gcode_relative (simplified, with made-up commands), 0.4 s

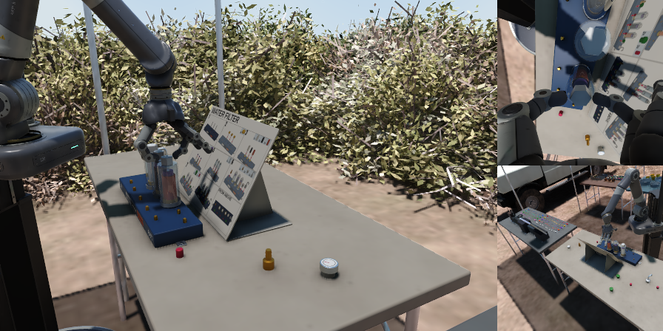R 430 144 187, 0 0 -100, 63 78 0, 41, tips 0 -34 157, 30 124 157, 0 31 160, -30 125 157. Base. Camera 944 -846 518, -25 92 -31, 97 26 -2

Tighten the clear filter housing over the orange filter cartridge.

G91 G1 X0.8 Y0.7 Z-5.9 A0.0 B-0.1 C32.2 S41.3
